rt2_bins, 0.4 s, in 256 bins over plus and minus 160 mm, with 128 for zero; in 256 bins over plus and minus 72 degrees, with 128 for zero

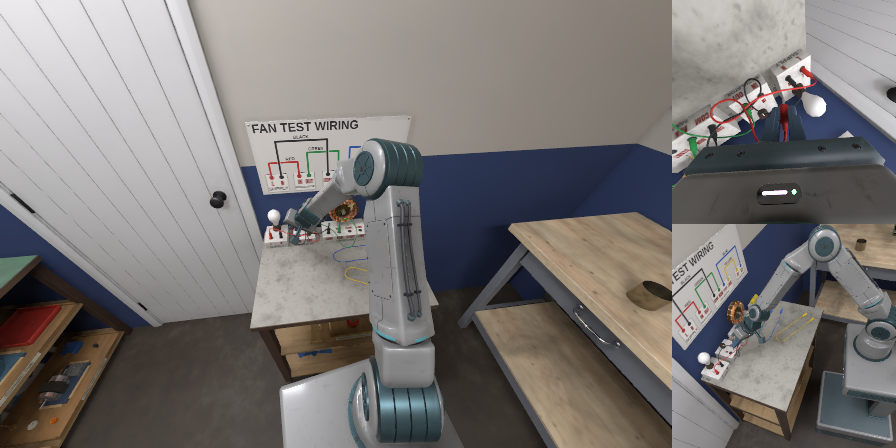R 681 112 165, 60 27 -76, 25 83 50, 11. Base. Head -16 42. Camera 4 127 771, 72 -20 -67, -27 -96 0

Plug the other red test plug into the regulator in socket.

0 153 120 110 86 131 157 255 128 128 128 128 128
